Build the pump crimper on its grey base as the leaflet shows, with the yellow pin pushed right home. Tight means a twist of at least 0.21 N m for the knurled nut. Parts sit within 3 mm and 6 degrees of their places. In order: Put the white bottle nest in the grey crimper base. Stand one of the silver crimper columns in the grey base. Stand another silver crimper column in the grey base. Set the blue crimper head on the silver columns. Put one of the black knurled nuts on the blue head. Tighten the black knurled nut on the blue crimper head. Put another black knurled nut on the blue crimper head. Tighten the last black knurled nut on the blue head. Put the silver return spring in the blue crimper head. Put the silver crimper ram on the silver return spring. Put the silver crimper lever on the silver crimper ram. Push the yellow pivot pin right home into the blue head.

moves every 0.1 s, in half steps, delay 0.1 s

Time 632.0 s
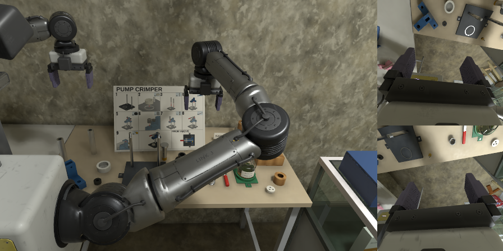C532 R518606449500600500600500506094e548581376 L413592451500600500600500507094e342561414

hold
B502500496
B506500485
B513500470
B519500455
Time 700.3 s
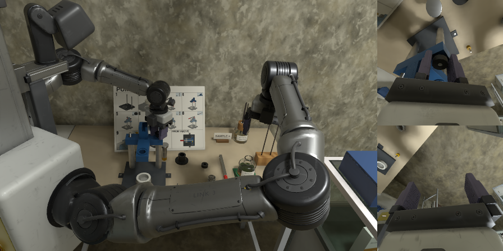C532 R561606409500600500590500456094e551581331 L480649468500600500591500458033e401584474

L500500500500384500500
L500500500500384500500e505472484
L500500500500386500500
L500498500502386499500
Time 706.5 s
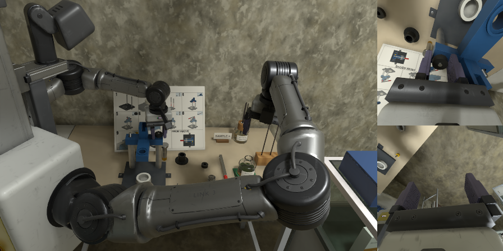C532 R561606409500600500590500456094e551581331 L480649468500600500409500458033e399596479

L500500500500386500500e502482495
L500500500500384500500
L500498500500384500500e502482495
L500500500498384501500
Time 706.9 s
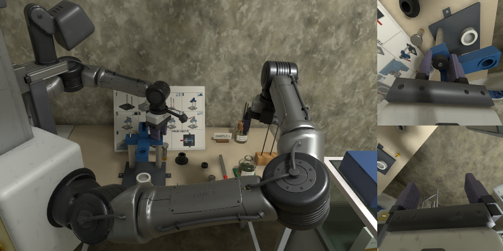C532 R561606409500600500590500456094e551581331 L480649468500600500470500405033e399593478

L500498500500386500500e503476492
L500502500500386500500
L500500500500386500500e503478492
L500500500500386500500
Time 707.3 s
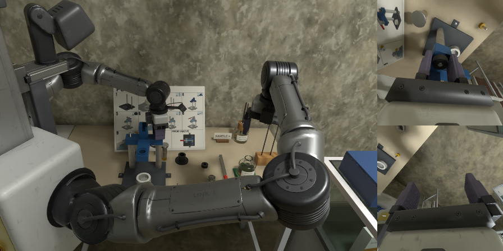C532 R561606409500600500590500456094e551581331 L480649468500600500549500413033e400588476

L500498500500386500500e504474489
L500500500500386500500
L500500500500386500500
L500500500500386500500e503474487
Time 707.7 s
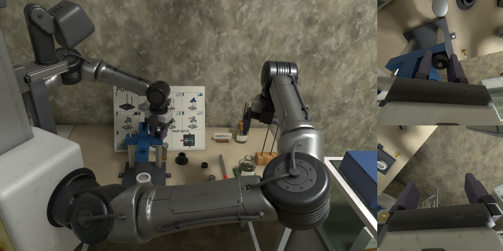C532 R561606409500600500590500456094e551581331 L480649468500600500597500476033e401584474

L500500500500386500500
L500500500500386500500
L500500500500386500500e507472483
L500498500500384500500
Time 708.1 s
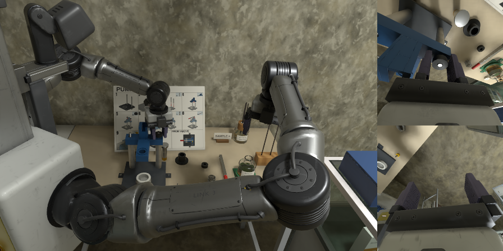C532 R561606409500600500590500456094e551581331 L480649468500600500584500554033e402579471

L500498500500392500500
L500500500500430500500
hold
hold
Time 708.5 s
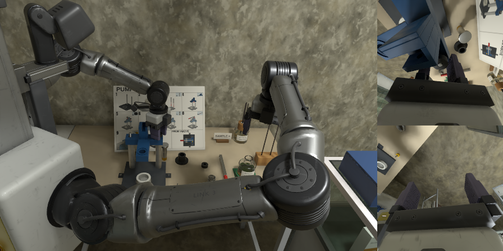C532 R561606409500600500590500456094e551581331 L480649468500600500546500589033e403575469

L500500500500500500466
hold
hold
hold
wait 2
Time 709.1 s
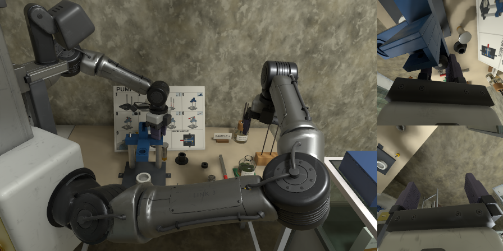C532 R561606409500600500590500456094e551581331 L480649468500600500546500589027e403575469

hold
hold
L500500500500544500500e497506504
L500500500500588500500
L500500500500608500500
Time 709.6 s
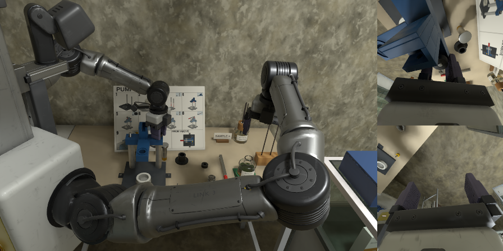C532 R561606409500600500590500456094e551581331 L480649468500600500563500578027e403577470

L500500500500608500500e493524517
L500500500500608500500
L500500500500608500500
L500500500500610500500e493524512
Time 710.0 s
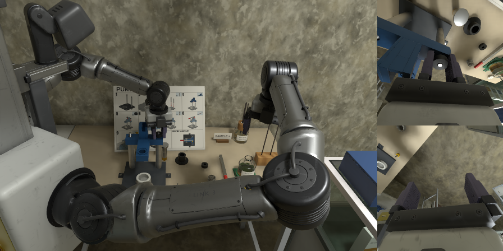C532 R561606409500600500590500456094e551581331 L480649468500600500599500512027e401583474

L500500500500610500500
L500500500500608500500e495520509
L500500500500610500500
L500500500500610500500e497518508
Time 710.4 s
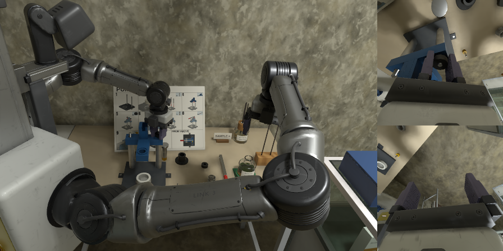C532 R561606409500600500590500456094e551581331 L480649468500600500579500439027e400587476

L500500500498610501500
L500500500498610501500e496518506
L500500500500608500500
L500500500500608500500
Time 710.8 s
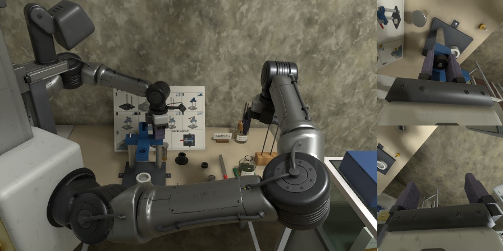C532 R561606409500600500590500456094e551581331 L480650468500600500513500401027e400591477

L500500500500608500500e498516505
L500500500500610500500
L500500500500610500500e500514504
L500500500500610500500
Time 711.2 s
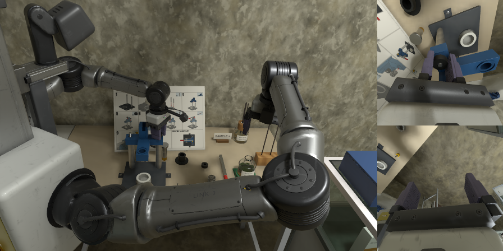C532 R561606409500600500590500456094e551581331 L480650468500600500440500420027e399595478

L500500500500608500500e499510503
L500500500500608500500
L500500500500604500500
L500500500500584500500
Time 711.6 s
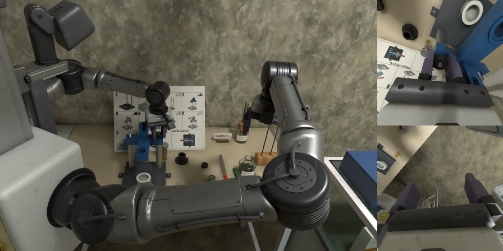C532 R561606409500600500590500456094e551581331 L480650468500600500401500485027e399598479

L500500500500560500500e500500500
L500500500500546500500
L500500500500542500500
L500500500500542500500
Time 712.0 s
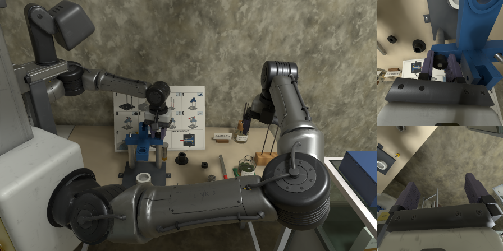C532 R561606409500600500590500456094e551581331 L480650468500600500404500528027e399599479

L500500500500544500500
L500500500500544500500
L500500500500542500500
L500500500500542500500
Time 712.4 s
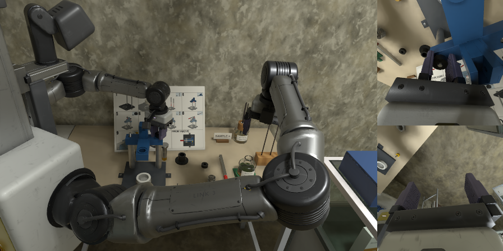C532 R561606409500600500590500456094e551581331 L480650468500600500417500556027e399600480

L500500500500544500500e502498499
L500500500500544500500
L500500500500542500500
L500500500500488500500
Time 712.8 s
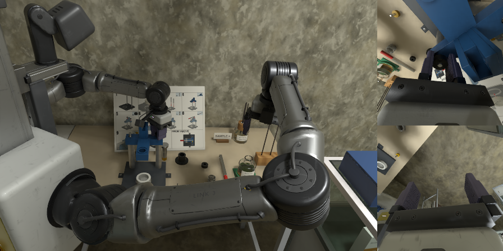C532 R561606409500600500590500456094e551581331 L480650468500600500436500577027e399600480

hold
hold
hold
hold
L500500500500514500500
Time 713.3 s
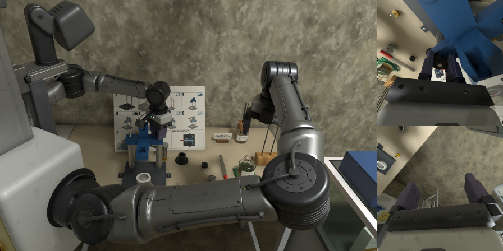C532 R561606409500600500590500456094e550581331 L480650468500600500430500572027e399601480

L500500500500526500500
L500500500500526500500
hold
hold
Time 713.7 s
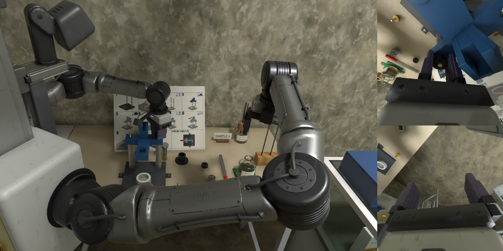C532 R561606409500600500590500456094e550581331 L480650468500600500439500579027e399601480

hold
L500500500500502500514
hold
hold
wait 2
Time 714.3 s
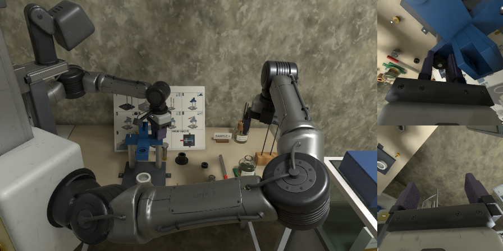C532 R561606409500600500590500456094e550581331 L480650468500600500440500580034e399601480

L500500500500502500500
hold
hold
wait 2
R495512512500500500460 L500480500
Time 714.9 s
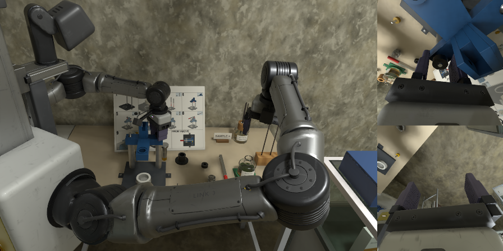C532 R561606409500600500590500456094e550581331 L480650468500600500440500580041e399601480

R486528527e508512521 L500460500500496500500e498472496
R478548546 L500440500500478500500e501462493
R473562563 L498434501500454500500e500456491
R465572573 L498430501500436500500e497454490
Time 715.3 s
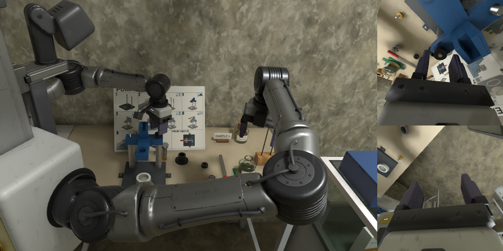C532 R557614418500600500590500456071e552582337 L480639468500600500429500570041e399595478

R461580579e507512568 L496432502500426500500e495454489
R460584582 L487442502500424500500e486458494
R463586583 L476456501500422500500e475462499
R461582584 L462470499500422500500
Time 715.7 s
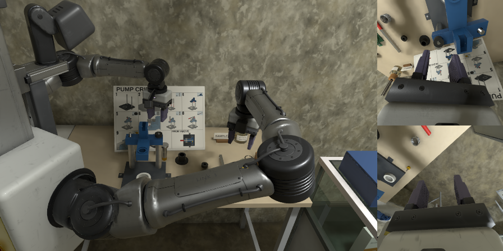C532 R549631434500600499590500456054e552583353 L477627468500600500403500523041e396585477

R461584584 L451484500500422500500
R461584584 L440496501498422501500
R460584582 L434502502498422501500e436480514
R460582582 L429506502500422500500e432476511
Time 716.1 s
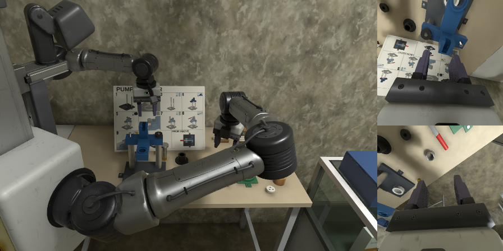C532 R541649451500600499590500456054e549587372 L466625468500600500405500468041e385581480

R461582584 L429506502500422500500e431478510
R463582583 L429506502498422501500e433484509
R464582580 L431506501498422501500e433482504
R468580570 L430506499500422500500
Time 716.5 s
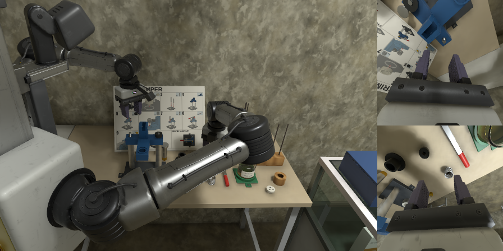C532 R533666468500600499590500456054e543595391 L451626469501600500436500423041e370577481

R476574554 L428506500500422500500
R488558530e479532539 L429506502498422501500
R497542513 L431506501498422501500e434482493
R501520502 L431506501498422501500e432482489
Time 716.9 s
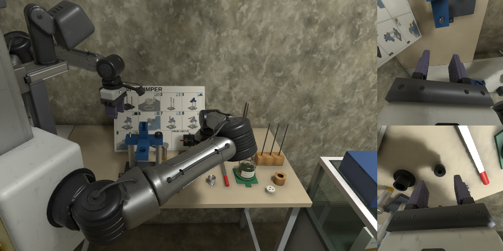C532 R529679476500600500590500456054e538603400 L436628469501600500487500401041e356574481

R500508500 L431506501500422500500e431486487
L429506502501422502500e433490486
L429506502501422502500e432490485
L431506501498422501500e431494483
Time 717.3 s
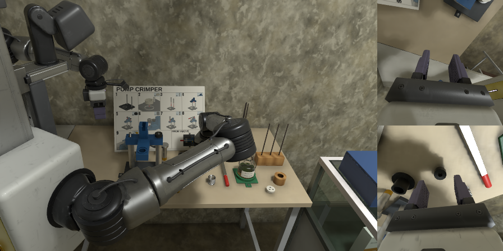C532 R529680476500600500590500456054e538603400 L422629469500600500542500409041e341572478

R502500499 L431506501498424501500e430498481
L433504500500426500500e434500479
L439504499500432500500e438502479
L453504501500448500500e454502483
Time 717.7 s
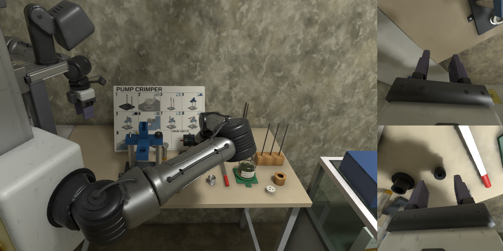C532 R529680476500600500590500456054e538603400 L408630469501600500582500442041e327572474

L470504502498464501500
L485502501
L496500500501494502500
hold
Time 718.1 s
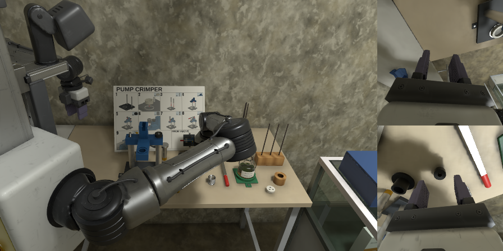C532 R529680476500600500590500456054e538603400 L404631469500600500590500457041e323572472

hold
R501516502
R501534502
R500546500
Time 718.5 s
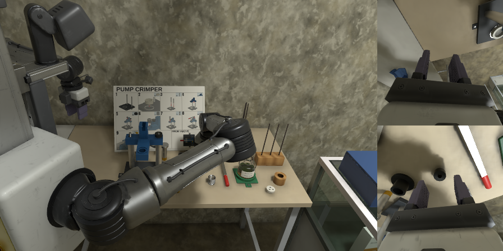C532 R529683476500600500590500456054e538605401 L404631469500600500590500457041e323572472

R498546501
R500538500
R500528500
R502514499
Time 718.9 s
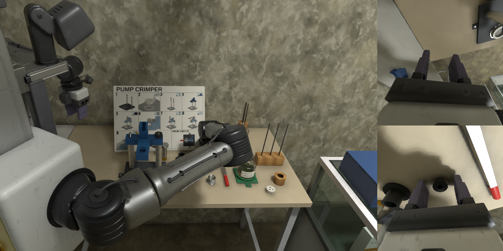C532 R529691476500600500590500456054e537610402 L404631469500600500590500457041e324572472

R500506500
hold
R500500500500500500460
R500500500500500500460
R500500500500500500460
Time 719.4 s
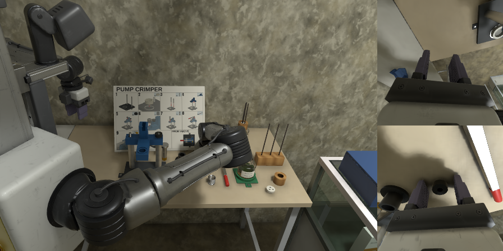C532 R529692476500600500590500456051e537610402 L404631469500600500590500457041e324572472

R500500500500500500460
R500500500500500500460
R500500500500500500466
hold
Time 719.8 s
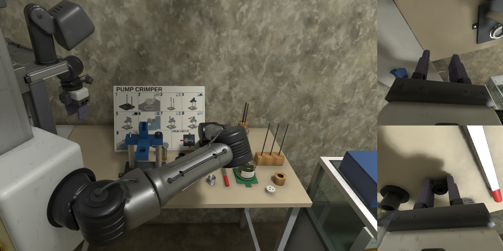C532 R529692476500600500590500456029e537610402 L404631469500600500590500457041e324572472

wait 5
R500478500
R500452500500498500500e503466492
R501418502500486500500e505450487 L500500500
R496396500500472500500e506444481
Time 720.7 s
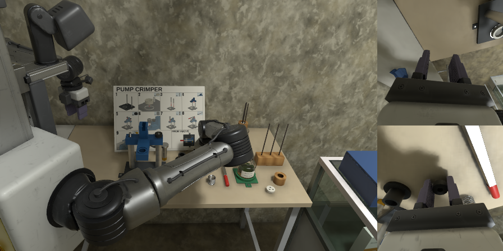C532 R529685476500600500590500457029e538605401 L404631469500600500590500457041e323572472

R474384497500462500500e504438480
R448386494500458500500e497438486
R420400493498456501500e488442495
R401414489498456501500e483448502
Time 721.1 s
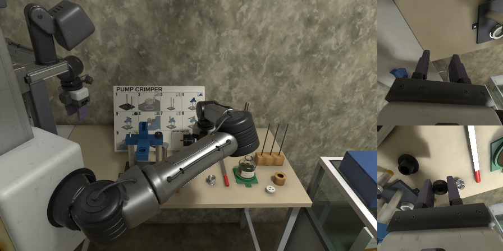C532 R522662475500600501599500483029e538592398 L404631469500600500590500457041e323572472

R389420488500458500500e478450509
R389422488500458500500e472450512
R390422490498458501500
R390422490498458501500
